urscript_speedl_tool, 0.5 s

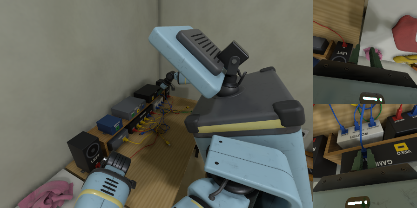R 24 546 1194, -46 86 24, -46 0 -89, 13. L -222 566 351, -44 87 23, -47 0 -88, 28. Base. Camera 706, -1 48 88, 100 1 0

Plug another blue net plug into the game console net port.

speedl(in_tool([-0.001, 0.001, 0.001, 0.00, 0.00, 0.00]), a=5) # right
rq_move(188) # right
speedl(in_tool([0.000, 0.000, 0.000, 0.00, 0.00, 0.00]), a=5) # left
rq_move(191) # left
set_base([0.000, 0.000, 0.000])
